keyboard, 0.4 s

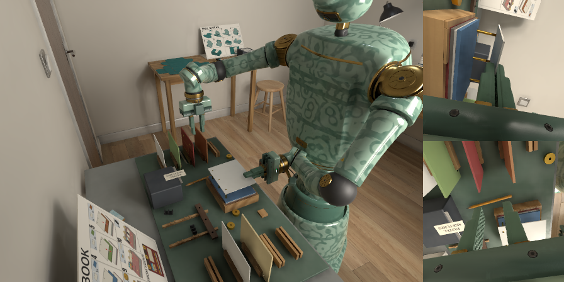R -64 507 866, 4 100 -8, 91 -1 41, 26. L 112 606 707, -91 4 -41, -4 -100 -1, 1. Base. Camera 699, -1 54 84, 100 2 0

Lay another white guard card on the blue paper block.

R> a87 f23 w47 i4 j2 L> d1 f6 x1
